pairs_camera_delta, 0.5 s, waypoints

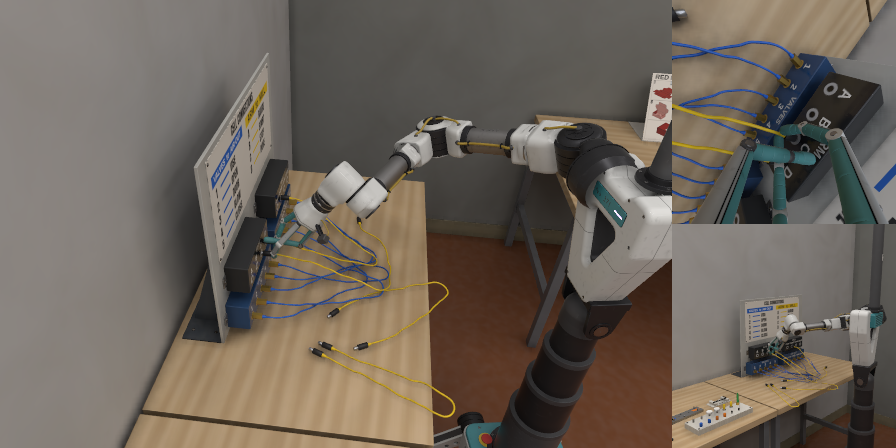R -163 75 1366, -62 60 51, -79 -51 -35, 26, tips 0 41 169, 7 -5 196, -6 -6 196. Base. Camera 1052, 3 -79 -61

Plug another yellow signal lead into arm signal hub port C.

position x=-4 y=-1 z=+0 rotation rx=+0.1 ry=-0.8 rz=+1.2 grip=+3 thumb thumb_x=+0 thumb_y=+0 thumb_z=+0 index index_x=-18 index_y=+10 index_z=-1 middle middle_x=+15 middle_y=+12 middle_z=+0 | base forward=+0 left=+0 turn_left=+0.0
